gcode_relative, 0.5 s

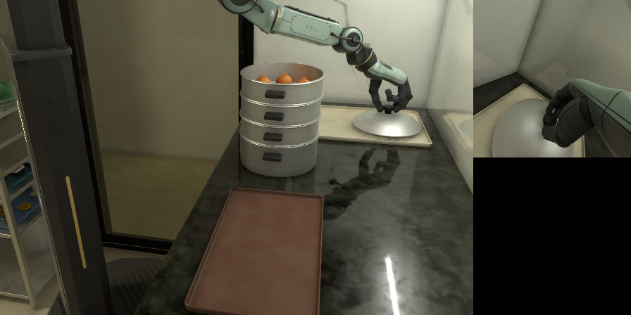R 813 -275 886, 18 1 -98, 79 -60 14, 26, tips 19 33 148, 31 78 150, 8 78 149, -13 49 77. Base. Camera -247 -1131 1336, 46 77 -44, 86 -52 0

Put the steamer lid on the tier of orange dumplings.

G91 G1 X-3.4 Y-0.5 Z48.8 A0.0 B0.0 C0.0 S10.4
M100 (thumb) 0.8 5.6 -1.0
M100 (index) -0.1 -3.0 -0.6
M100 (middle) -0.7 -2.4 -0.3
M100 (ring) 0.0 0.6 -4.5
